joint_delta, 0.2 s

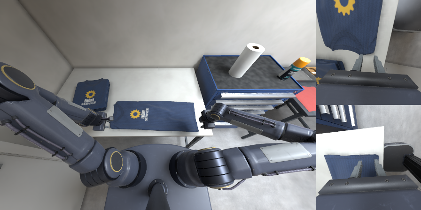R joints 81 51 75 134 -90 64 -39, 323 -301 913, 13 -1 -99, -99 0 -13, 36. L joints 14 23 -24 133 19 3 -146, 324 349 903, 23 -1 -97, -97 1 -23, 32. Torso joints 588. Base. Head 0 57. Camera 41 0 1588, 54 0 -84, 0 -100 0

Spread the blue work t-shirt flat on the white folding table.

R412518492414579564429504 L334519354475501575570503 B500500500
